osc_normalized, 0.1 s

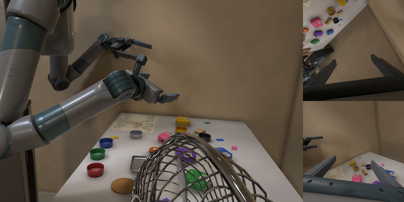R 433 -184 302, 68 72 -15, 62 -67 -40, 128. L 464 266 394, 69 -71 -16, 70 60 39, 128. Base. Camera 167 -1021 478, 26 93 -26, 97 -26 4

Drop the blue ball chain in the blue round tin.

[-0.001, 0.002, 0.053, 0.000, 0.000, 0.000, -1.00, 0.001, -0.001, 0.053, 0.000, 0.000, 0.000, -1.00, 0.000, 0.000, 0.000]
